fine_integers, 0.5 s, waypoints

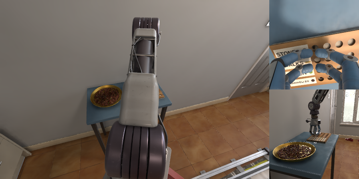R 379 -618 31, -3 3 -100, -88 -48 1, 4, tips 18 -10 131, 18 10 131, -18 10 131, -18 -10 130. Head -69 42. Camera 173 112 707, 27 -70 -67, -93 -36 0
37875,-61804,3122,-26882,15973,702,402,1841,-994,13070,1842,1008,13071,-1842,1018,13093,-1842,-1021,13050,-11977,7275

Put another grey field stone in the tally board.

40534,-59415,4638,-30206,8344,803,0,1841,-454,12992,1842,326,12932,-1842,291,12926,-1842,-411,12888,-11971,7275
